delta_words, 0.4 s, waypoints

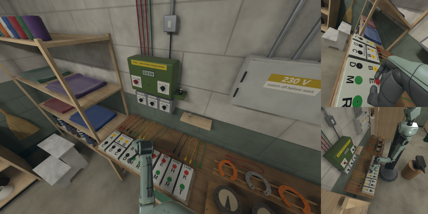R -158 748 410, 1 100 1, -53 0 85, 11, tips 22 35 129, 23 77 131, 8 52 89, -14 48 80. Base. Head -62 38. Camera 839, 0 62 79, 100 0 0

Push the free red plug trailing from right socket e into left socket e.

R right 62 up 34 near 25 cw 9 close 1t500500500i500500500m500500500r500500499 B500500500
